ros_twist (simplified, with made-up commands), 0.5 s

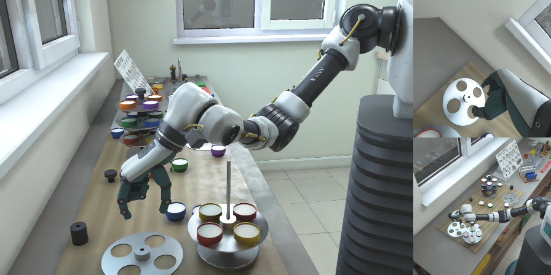R 552 -517 121, 1 1 -100, 62 -78 0, 35, tips 15 13 124, 15 81 126, 6 44 74, -10 40 66, -22 39 59. Base. Camera 1055 -165 504, -85 -37 -36, -40 92 -1

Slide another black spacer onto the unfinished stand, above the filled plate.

twist: {linear: {x: 0.020, y: -0.240, z: -0.052}, angular: {x: 0.37, y: -0.61, z: -0.44}}
gripper: {position: 0.035}
thumb: {thumb_x: 0.000, thumb_y: 0.000, thumb_z: 0.000}
index: {index_x: 0.000, index_y: 0.000, index_z: 0.000}
middle: {middle_x: 0.000, middle_y: 0.000, middle_z: 0.000}
ring: {ring_x: 0.000, ring_y: 0.000, ring_z: 0.000}
little: {little_x: 0.000, little_y: 0.000, little_z: 0.000}
cmd_vel: {linear: {x: 0.000, y: 0.000}, angular: {z: 0.000}}
